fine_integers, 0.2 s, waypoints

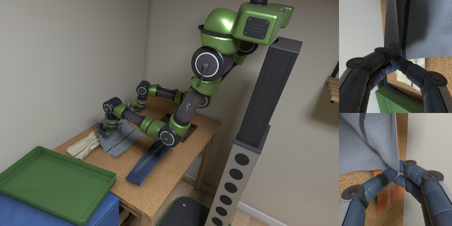R 647 -29 133, 70 10 -70, 70 10 71, 0, tips 0 -5 145, 12 2 147, -12 2 146. L 639 207 134, 70 -12 -71, -69 12 -71, 0, tips 0 2 144, 12 0 145, -12 -2 146. Base. Camera -141 962 939, 37 -77 -52, -86 -50 13
64749,-2942,13329,16442,18971,7941,0,0,-482,14463,1151,184,14729,-1151,221,14611,63933,20658,13351,-16192,19283,-8016,0,0,179,14393,1152,-44,14534,-1152,-196,14648,0,0,0

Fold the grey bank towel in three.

66117,-3299,11329,16474,19008,7873,0,0,1716,13172,1151,-1792,13581,-1151,-1523,13687,65049,20732,11351,-16239,19333,-7947,0,0,-1816,13160,1152,1478,13680,-1151,1572,13646,3,-65,-2
